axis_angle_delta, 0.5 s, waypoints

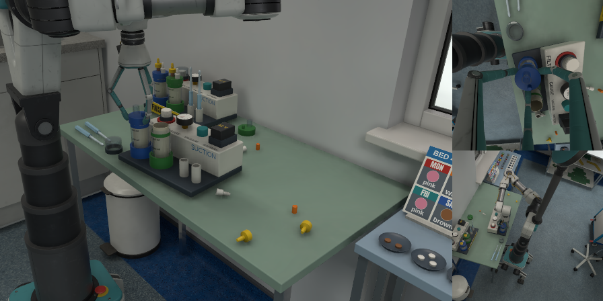R 256 -43 937, 1 -1 -100, 87 -50 2, 50, tips 0 -30 197, 26 17 198, -28 18 198. Base. Camera -241 -1096 1394, 55 72 -44, 80 -59 3

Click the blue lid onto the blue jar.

position: 0.1 -0.1 0.2; rotation: -0.45 0.81 -0.36 0.2; gripper: 3.6; thumb: 0.0 3.0 -0.9; index: -4.1 -2.5 -1.7; middle: 4.1 -2.5 -1.7
base: 0.0 0.1 0.0
